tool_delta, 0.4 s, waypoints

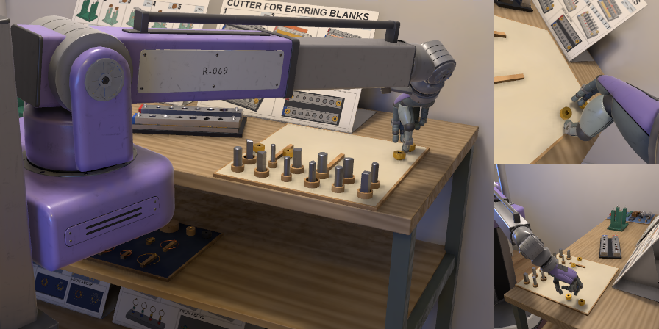R 339 577 1607, 0 100 0, -6 0 100, 41, tips 15 20 122, 24 75 123, 6 76 123, -9 32 79, -18 32 70. Base. Camera 626, 0 37 93, 100 -1 0

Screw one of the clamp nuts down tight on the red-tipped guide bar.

R501503521500500500490t501505499i500497500m500497500r500499498l500500500 B500500500
